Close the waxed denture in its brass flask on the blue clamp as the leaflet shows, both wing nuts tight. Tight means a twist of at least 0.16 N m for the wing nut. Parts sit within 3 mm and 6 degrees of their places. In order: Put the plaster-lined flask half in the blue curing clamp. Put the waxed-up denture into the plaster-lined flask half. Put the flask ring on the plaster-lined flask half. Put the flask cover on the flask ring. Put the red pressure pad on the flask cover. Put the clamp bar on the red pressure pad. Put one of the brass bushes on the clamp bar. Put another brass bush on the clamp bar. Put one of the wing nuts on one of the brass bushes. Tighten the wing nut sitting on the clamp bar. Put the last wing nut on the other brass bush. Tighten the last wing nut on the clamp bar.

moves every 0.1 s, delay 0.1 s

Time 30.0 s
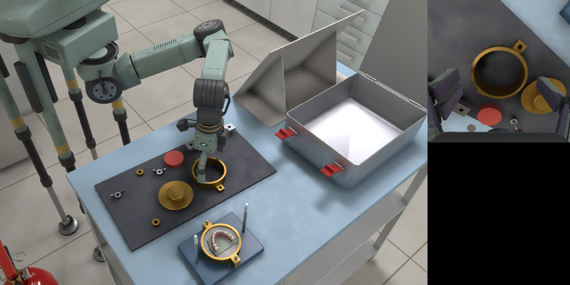C546 R498701423500600500469500405111e500657512

R500507500
R500514500
R500518500e501505502
R500518500
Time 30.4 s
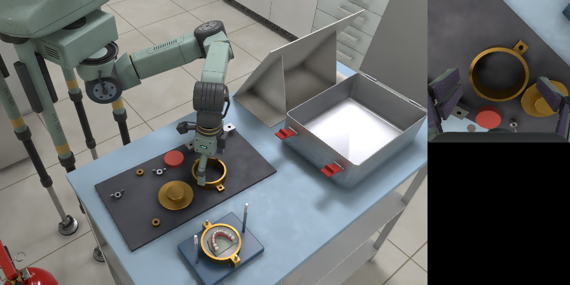C546 R498704423500600500469500405111e500658512

R500513500
R500510500
hold
hold
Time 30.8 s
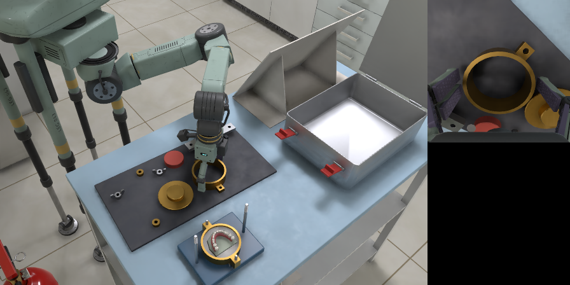C546 R498710423500600500469500405111e500660513

R500500500500500500472
hold
hold
hold
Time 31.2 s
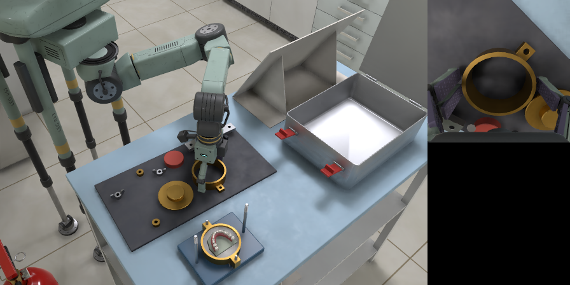C546 R498710423500600500469500405107e500661513

hold
hold
hold
hold
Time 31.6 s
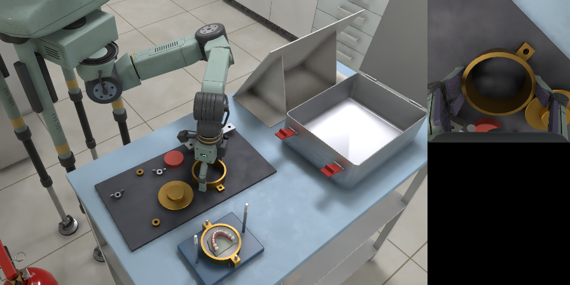C546 R498710423500600500469500405095e500661513

R500490500
R500477500
R500463498
R500453495
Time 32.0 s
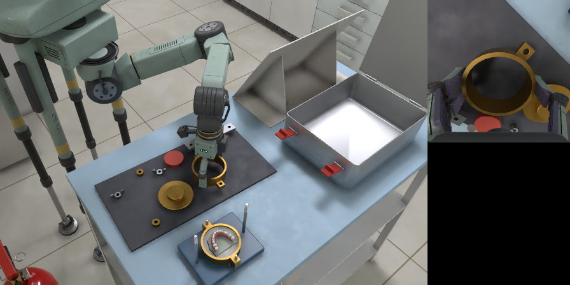C546 R498704423499600500469500405095e500659512

R502451488
R503453480500499500500
R504458471
R504465464
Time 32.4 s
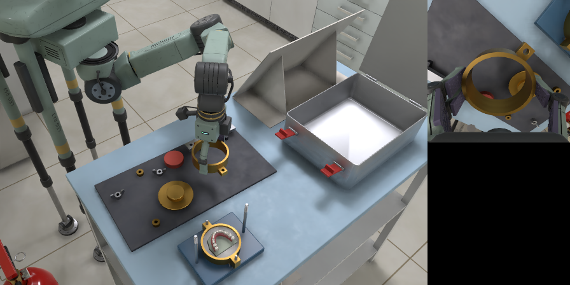C546 R499683416499600500470500405095e498649505

R505473458
R506480454500499499500
R507486451
R507491449499499499500
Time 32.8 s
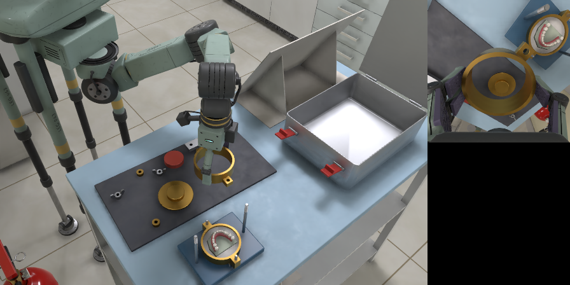C546 R501672398499600501470501404095e495642484

R507496449
R507501452499499499500
R506508458
R505515466
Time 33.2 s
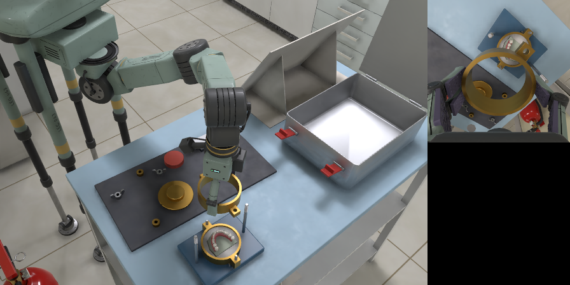C546 R504671376498600501472500404095e489643460

R504525477
R503532487
R501535495
R500535500
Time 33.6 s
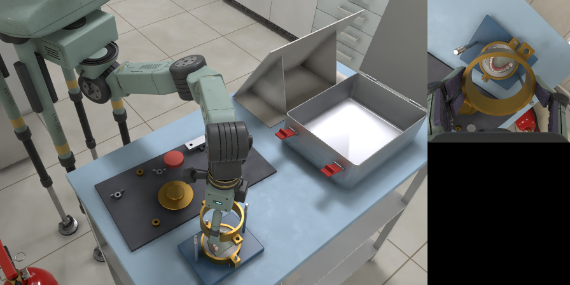C546 R505683367499600500472500404095e487648451

R500528501
R501519501500499500500
R500509500
hold
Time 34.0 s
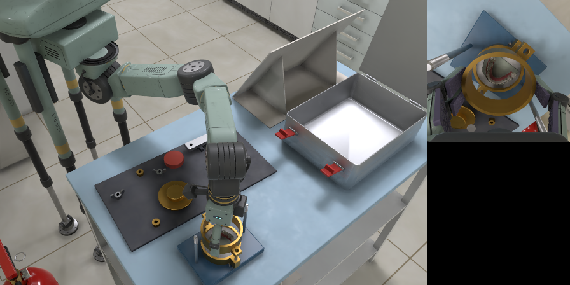C546 R506695367499600500472500404095e491654454

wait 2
R500499500
R500500500
R500502500
R500504501
R500504501
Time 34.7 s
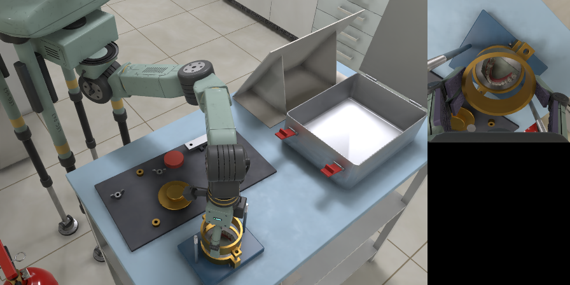C546 R506695367499600500472500404095e491654454

R500503500
R499503500
R499504500
R500504500
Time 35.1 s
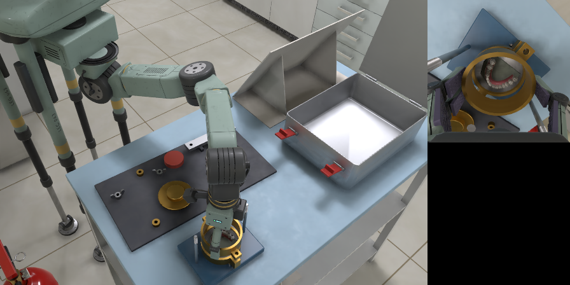C546 R505698367499600500473500404095e492655454

R500504500
R500503500
R500503500
R500504500
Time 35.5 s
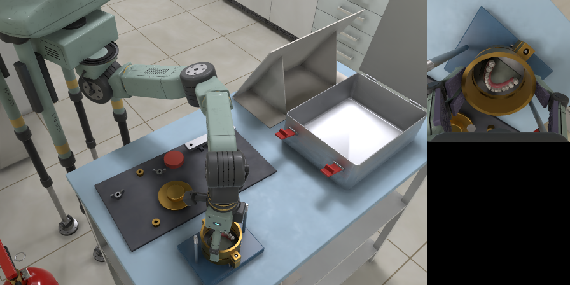C546 R506700367499600500472500404095e492657455

R500503501
hold
hold
hold
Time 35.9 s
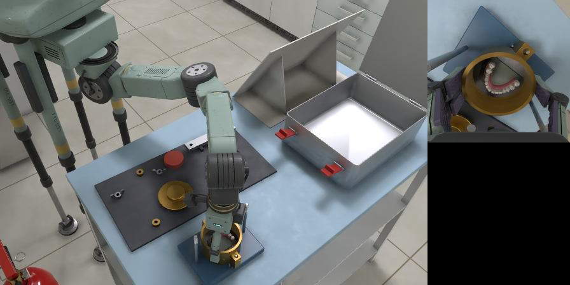C546 R506701367499600500472500404095e493657455

R500499500
hold
hold
hold
R500500500500500500512
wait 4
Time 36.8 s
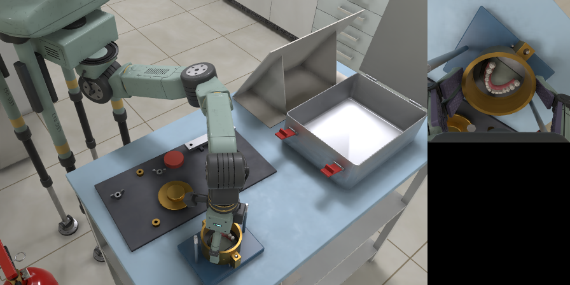C546 R506701367499600500472500404105e493657455

hold
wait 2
R500490500
R500479500
R499465500
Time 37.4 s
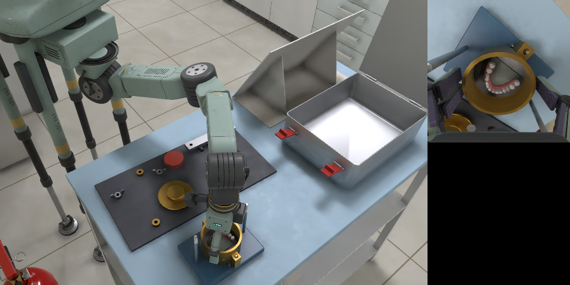C546 R506700367499600500472500404107e492656455

R499456500500500500460
R499455502500500500460
R497459504500500500460
R493467510500500499460
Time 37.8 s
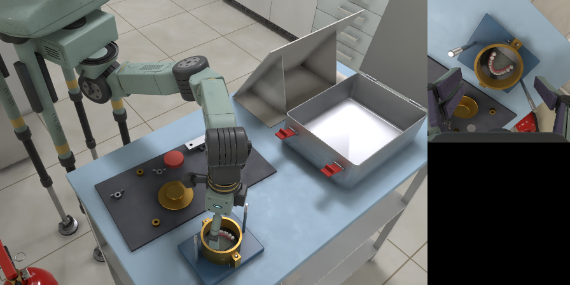C546 R505683368499600500472500404104e488649452

R486476517500501499500
R479487527500502500500
R473495535
R470501539500503501500
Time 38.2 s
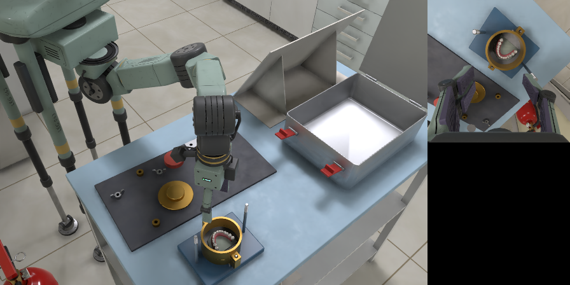C546 R499672375500600500471500404071e488643459

R468506541501504501500
R469513540501504501500
R471520537501503501500
R474529533501503501500
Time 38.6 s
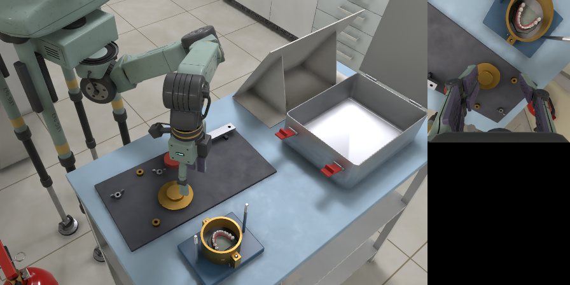C546 R486674392501600499466500406064e494642478

R479535526501503501500
R485538519501503501500
R491536511
R496530505500501501500e505512507
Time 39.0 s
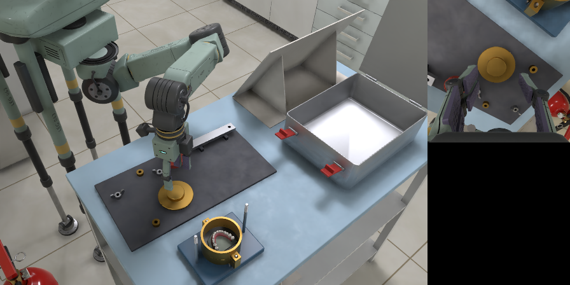C546 R477688404501600500462500407064e498648489

R499520502500501501500
R499510501
hold
hold
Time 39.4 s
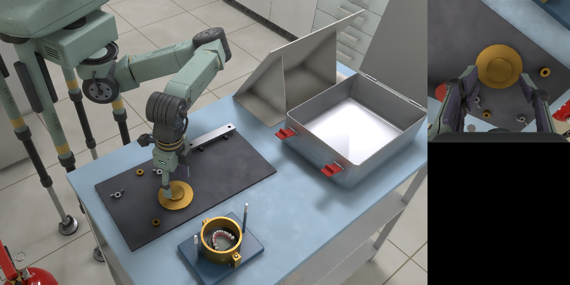C546 R476697405500600500461500408064e500652491

hold
hold
R501507500
R501514500
R501518500
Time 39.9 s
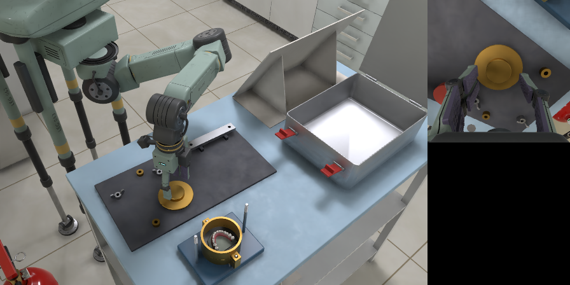C546 R476700405500600500461500408064e500652491

R500517501
R500513500500501500500
R500509500
R500505500
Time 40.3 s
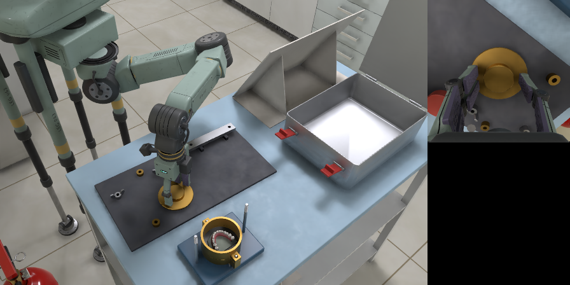C546 R476706405500600500460500408064e501656492

R500502500
hold
R500500500500500500471
hold
hold
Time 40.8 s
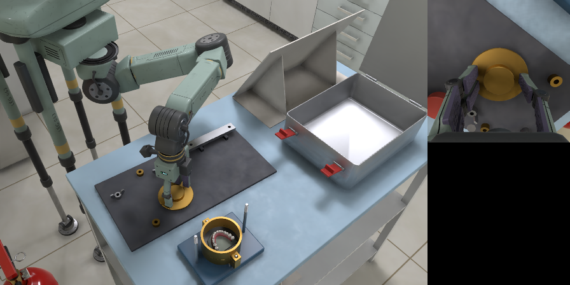C546 R476707405500600500460500408063e501656491

hold
hold
hold
hold
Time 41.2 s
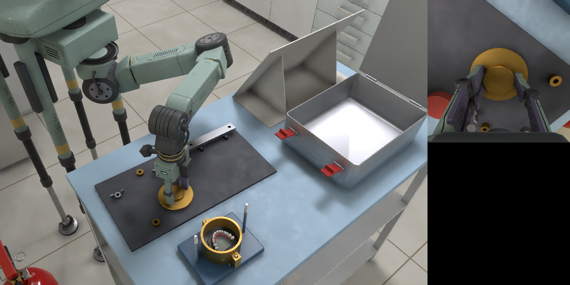C546 R476707405500600500460500408046e501656491

hold
R500491500
R500479500
R501463499
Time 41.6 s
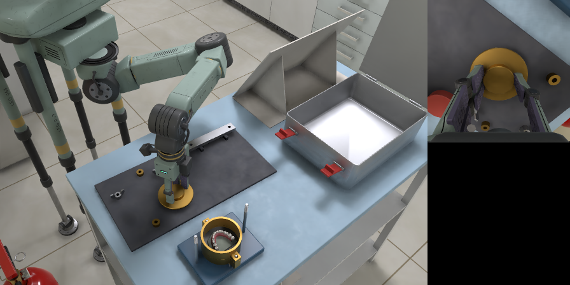C546 R476704405500600500460500408046e501656491

R502452497
R506449492
R511452486
R516457479
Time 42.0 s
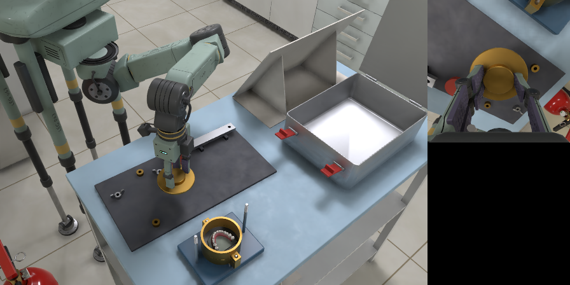C546 R478684403500600500460500408046e498648489

R521462472
R525471467
R529480463
R532487460
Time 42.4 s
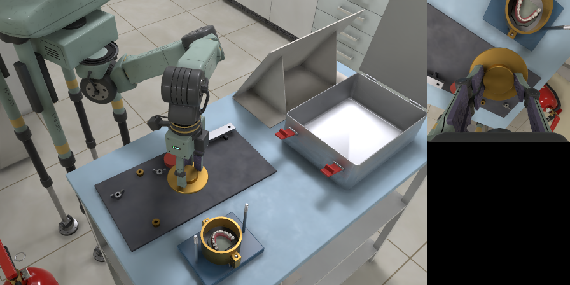C546 R488670390499600501460500408046e494642476

R532493460
R530500462
R526507466
R520516474
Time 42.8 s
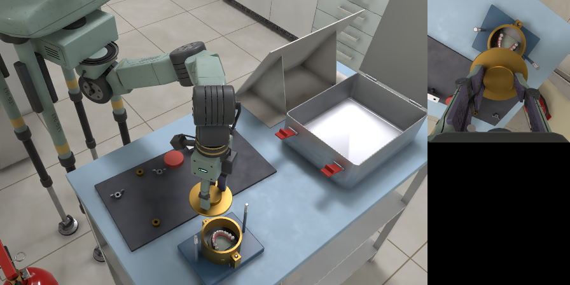C546 R501668373499600501460500408046e487642457

R513524483
R507531492
R502533497
R501528500
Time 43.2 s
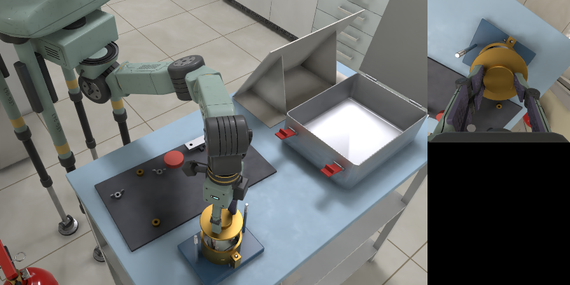C546 R506680367500600500460500408046e486647450

R501520501
R500508501
R499501501
hold
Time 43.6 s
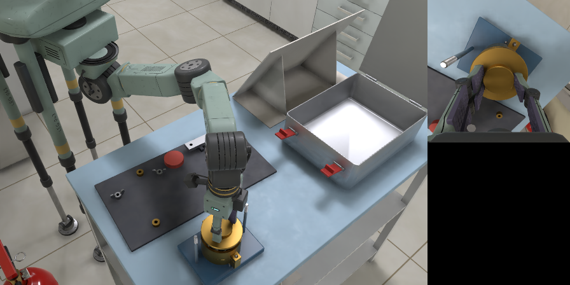C546 R506687367500600500460500408046e489652452

hold
R500499500
R500501500
R499503500
R500503501
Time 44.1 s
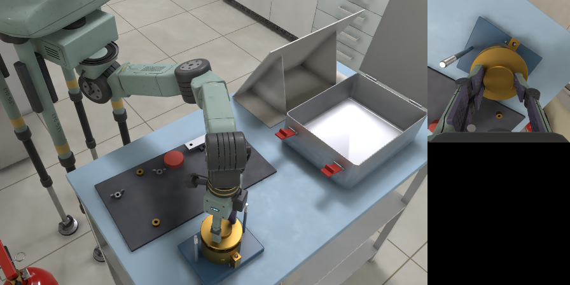C546 R506688367500600500460500408046e489652452

R500503501
R499503500
R499504500
R500503500
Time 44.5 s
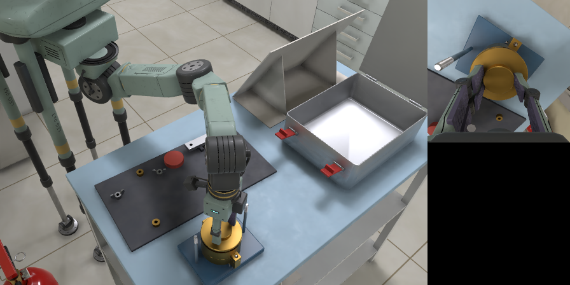C546 R506690367500600500460500408046e490653453

R500503500
hold
hold
R500498500
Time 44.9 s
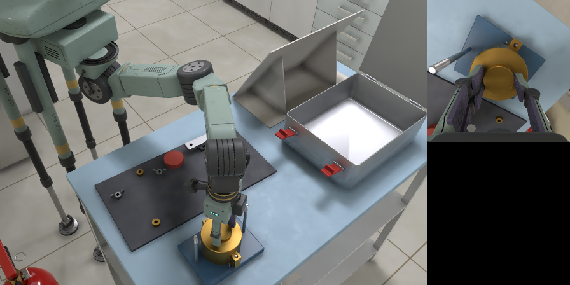C546 R506692367500600500460500408046e491654453

hold
hold
hold
R500500500500500500512
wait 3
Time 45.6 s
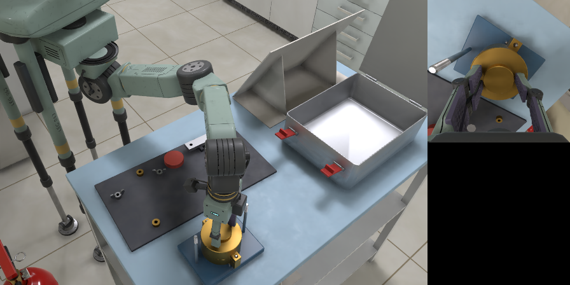C546 R506691367500600500460500408056e490654453

hold
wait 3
R500490501
R499478501500500500515
R498467501
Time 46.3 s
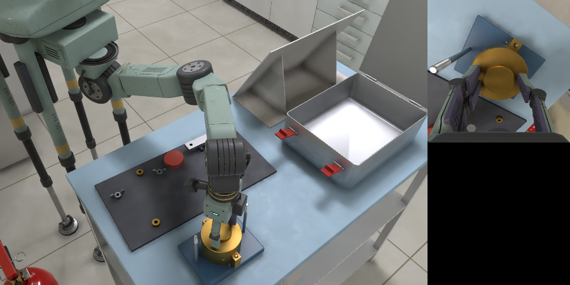C546 R506690367500600500460500408059e490653453

R498464503
R495467512500498500500
R490475521500496500500
R485484534500494500500
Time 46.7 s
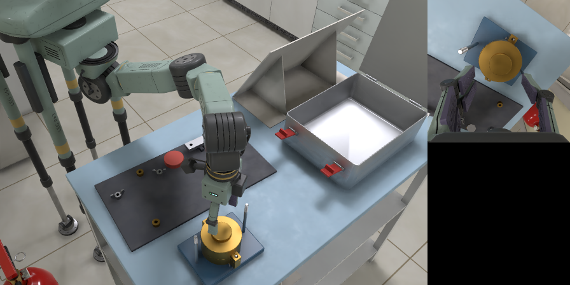C546 R504676369500600500461500408073e487646452

R480492543500492500500
R478497548500490500500
R477501550501489501500
R477504550501488501500
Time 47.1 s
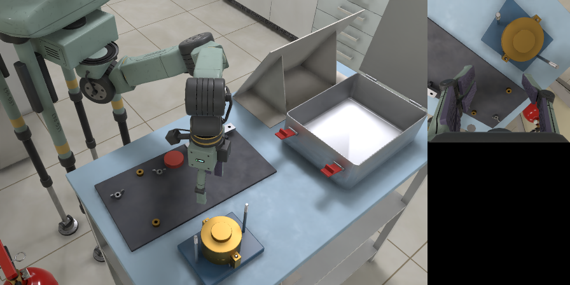C546 R496671387501600499472499404074e493642472

R477505549501487501500
R476507549501486502500
R477510548501486502500
R477514548501487501500
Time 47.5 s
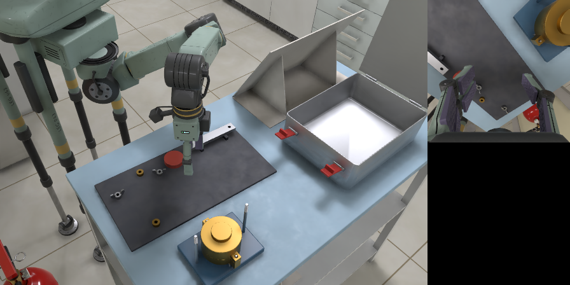C546 R486673408501600499491499400073e495641493

R478517546501488501500e494502547
R479525544501488502500
R482531539500489502500
R487534529500491501500
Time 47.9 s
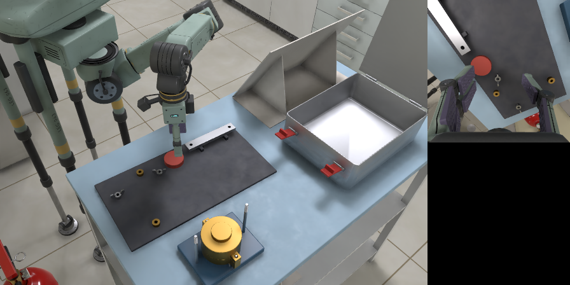C546 R477681428501600500510500401074e493642514

R490535520501493501500
R495528510501495501500
R498522504
R499511501
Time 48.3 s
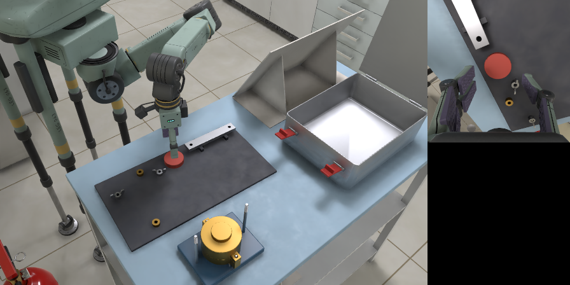C546 R472695437500600500521500402074e492648525

hold
R500500500500499500500
hold
hold
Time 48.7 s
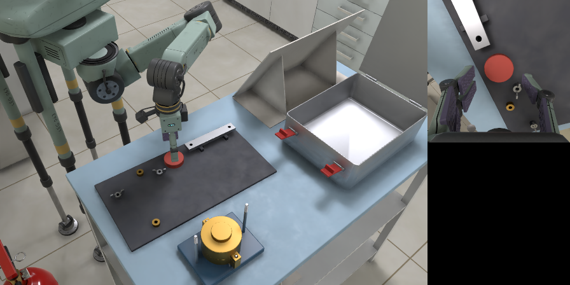C546 R472698438500600500522500403074e493649525

R500508500500503500500
R500517500500505500500
R501522500500504500500
R501521500500503500500
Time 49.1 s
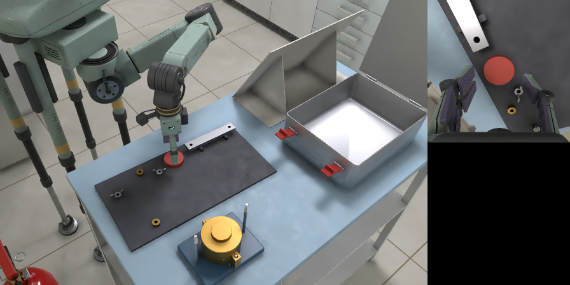C546 R472702438500600500519500402073e494651525

R500517500
R500512500
hold
R500502500
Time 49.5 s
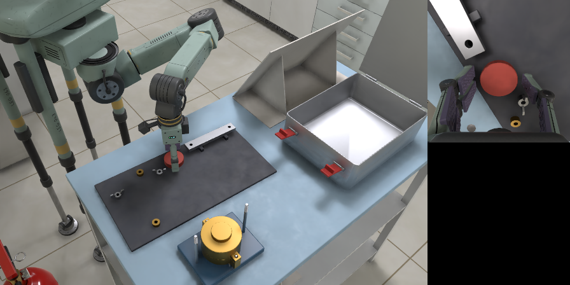C546 R472709438500600500516500401074e495655525

hold
R500500500500500500475
hold
hold
hold
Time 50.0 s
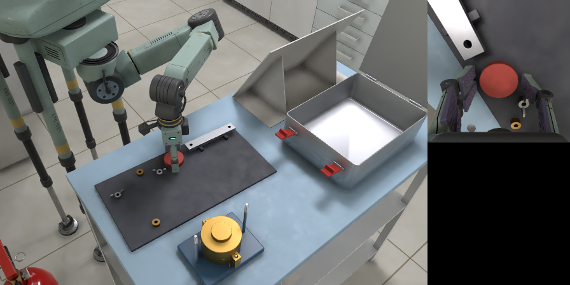C546 R472710438500600500516500401069e495655525

hold
hold
hold
hold
R500500500500500500490
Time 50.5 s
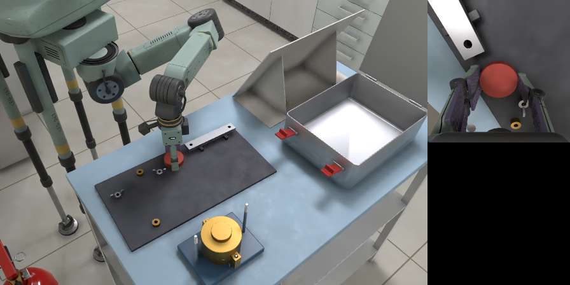C546 R472709438500600500516500401056e495655525

hold
hold
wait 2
R500489500
R500475500
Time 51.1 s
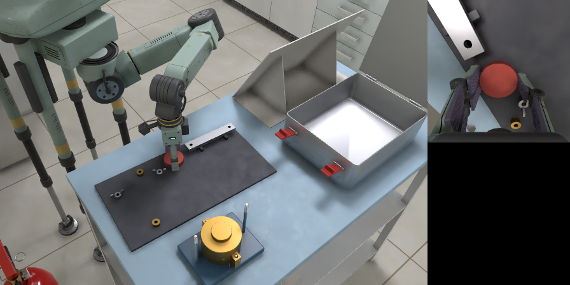C546 R472709438500600500516500401056e495655525

R502462497e494481496
R504453492e494477490
R508452482e497477480
R512456472e500478470
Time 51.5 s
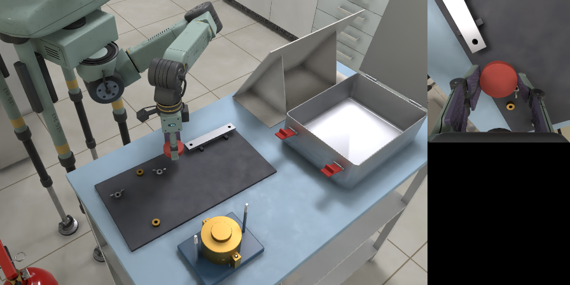C546 R473694436500600500516500401056e493648523

R517463464e501480463
R520471458
R521479455
R523483452
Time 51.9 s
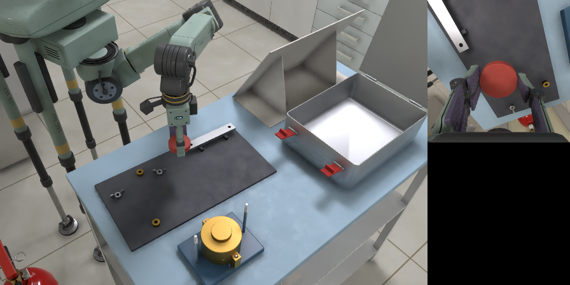C546 R480678422499600501516501401056e493640508

R524487450
R524491449
R524495449
R524497448
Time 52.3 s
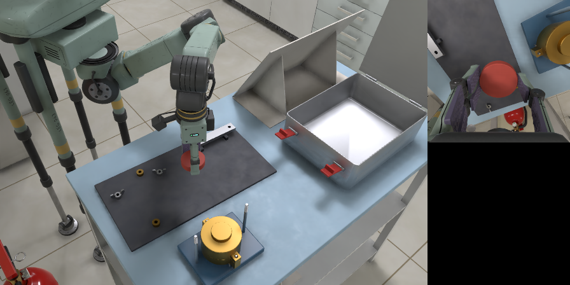C546 R490671401499600501516501401056e493637486

R524499450
R524502450
R521510455
R517517464
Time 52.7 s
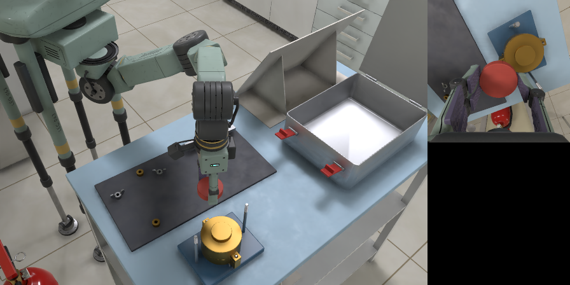C546 R500670379499600501516501401056e488640462

R512524476
R507530487
R503529494
R501522498
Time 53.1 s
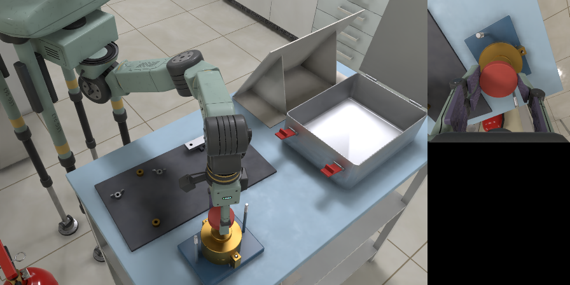C546 R505680368500600500516500401056e486646451

R500511500
R500504501
hold
hold
